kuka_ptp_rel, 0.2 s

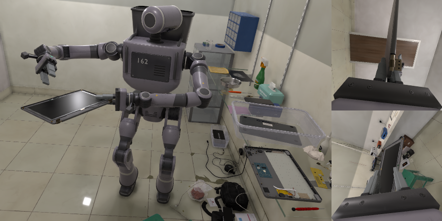R joints 37 81 -24 101 -59 38 19, 533 -372 224, 76 58 -29, 15 -60 -78, 38. L joints 70 14 -82 85 1 1 -25, 515 -154 150, 34 -94 2, -7 0 100, 10. Torso joints 323. Camera 1502 262 645, -89 -10 -45, -16 98 9

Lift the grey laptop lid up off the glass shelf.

R: PTP_REL {A1 -3.41, A2 -0.05, A3 0.89, A4 -0.09, A5 4.47, A6 -2.75, A7 -1.67}
L: GRIP(0.0)
